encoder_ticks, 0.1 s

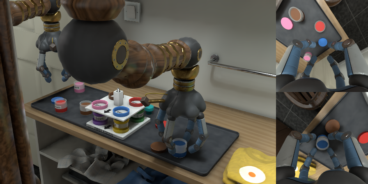R joints 6 -10 -6 91 -1 -81 6, 449 -227 45, 0 0 -100, 99 -10 0, 63, tips 0 -41 179, 41 0 179, 0 41 179, -41 0 179. L joints 3 2 11 90 0 -92 -15, 540 348 122, 0 0 -100, -100 2 0, 62, tips 0 41 179, 41 0 179, 0 -41 178, -41 0 178. Torso joints 763. Base. Camera -342 -539 571, 80 46 -39, 50 -86 1
2113,1935,1979,3084,2039,1126,2119,63,0,-41,179,41,0,179,0,41,179,-41,0,179,2079,2068,2169,3072,2043,1006,1882,62,0,41,179,41,0,179,0,-41,178,-41,0,178,763,0,0,2048

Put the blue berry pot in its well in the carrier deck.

2113,1935,1979,3084,2039,1126,2119,41,0,-29,179,30,0,179,0,29,179,-29,0,179,2079,2068,2169,3072,2043,1006,1882,62,0,41,179,41,0,179,0,-41,178,-41,0,178,763,0,0,2048
